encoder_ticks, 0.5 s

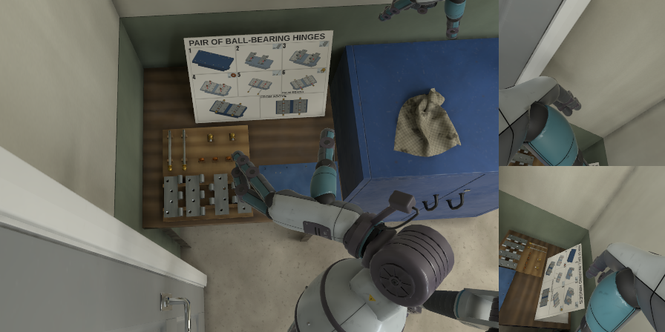R joints 19 74 42 121 83 -107 20, 428 -545 562, 0 0 -100, 100 0 0, 85, tips 21 -14 152, 22 129 153, 8 54 93. L joints 80 0 -32 121 20 -111 116, 617 -146 706, 43 -82 -37, -85 -51 15, 119, tips 21 14 152, 30 -130 154, 6 -130 154. Torso joints 550. Base. Camera 602 88 1385, 8 -27 -96, -96 -29 0
2268,2885,2523,3421,2995,826,2275,85,21,-14,152,22,129,153,8,54,93,2961,2049,1685,3422,2281,788,3369,119,21,14,152,30,-130,154,6,-130,154,550,0,0,2048

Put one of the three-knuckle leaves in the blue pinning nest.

2292,2862,2462,3404,2948,836,2344,85,21,-14,152,22,130,153,9,54,93,2965,2048,1686,3422,2281,786,3368,119,21,13,152,30,-130,154,6,-130,154,549,0,0,2048
